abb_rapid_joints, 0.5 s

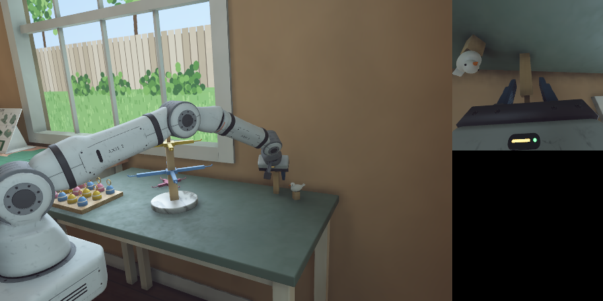R joints 23 70 46 39 36 -62, 877 -262 67, 63 14 -77, -21 98 0, 48. Torso joints 415. Camera -278 -691 487, 84 48 -24, 48 -88 -5
MoveAbsJ [23.4,69.8,46.3,39.2,36.4,-62.2], vmax, fine, tool0;
g_MoveTo 47.9;
Set_torso [415.2];

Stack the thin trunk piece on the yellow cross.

MoveAbsJ [23.4,69.9,46.1,39.0,36.5,-62.0], vmax, fine, tool0;
g_MoveTo 13.4;
